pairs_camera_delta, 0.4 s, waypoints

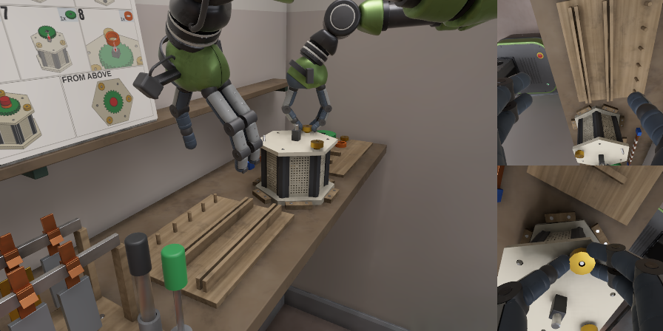R 137 -96 817, 6 93 37, 100 -5 -2, 16, tips 0 -17 145, 12 15 146, -12 16 146. L -45 -24 473, 17 85 50, -72 -23 65, 99, tips 0 59 146, 12 -58 147, -12 -57 147. Base. Camera 351, -3 -93 -36

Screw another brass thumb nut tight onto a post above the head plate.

R: position x=-1 y=-2 z=-3 rotation rx=-1.1 ry=-30.7 rz=-12.1 grip=+8 thumb thumb_x=+0 thumb_y=-3 thumb_z=+0 index index_x=+0 index_y=+5 index_z=+0 middle middle_x=+0 middle_y=+6 middle_z=+0 | L: position x=+0 y=+0 z=+0 rotation rx=+0.0 ry=+0.0 rz=+0.1 grip=+1 thumb thumb_x=+0 thumb_y=+0 thumb_z=+0 index index_x=+0 index_y=+0 index_z=+0 middle middle_x=+0 middle_y=+0 middle_z=+0 | base forward=+0 left=+0 turn_left=+0.0
